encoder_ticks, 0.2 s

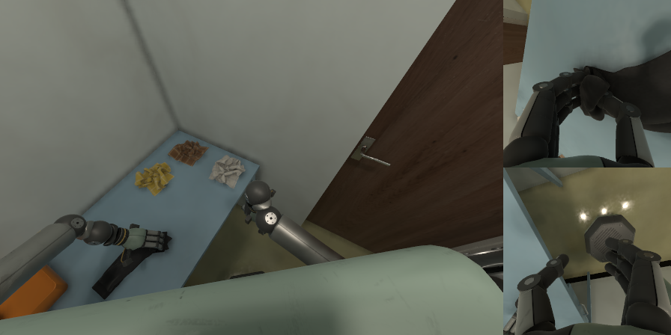R joints 1 12 -44 112 32 -107 151, 371 -66 944, 0 0 -100, -73 -68 0, 57, tips 0 -38 145, 23 36 147, 0 36 147, -23 36 147. L joints 13 57 -43 77 -60 4 -5, 375 356 831, -1 -48 -88, 2 88 -48, 9, tips 0 14 144, 23 -12 146, 0 -13 147, -23 -12 146. Torso joints 940. Base. Head -9 54. Camera 126 -9 1656, 57 -9 -81, -15 -99 0
2063,2182,1548,3327,2408,825,3764,57,0,-38,145,23,36,147,0,36,147,-23,36,147,2201,2701,1560,2919,1371,2090,1986,9,0,14,144,23,-12,146,0,-13,147,-23,-12,146,940,0,0,2048,1949,2666

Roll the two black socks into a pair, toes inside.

2063,2182,1548,3327,2408,825,3764,57,0,-38,145,23,36,147,0,36,147,-23,36,147,2198,2712,1554,2989,1381,1980,2044,19,0,19,145,23,-15,146,0,-16,146,-23,-16,146,940,0,0,2048,1949,2666
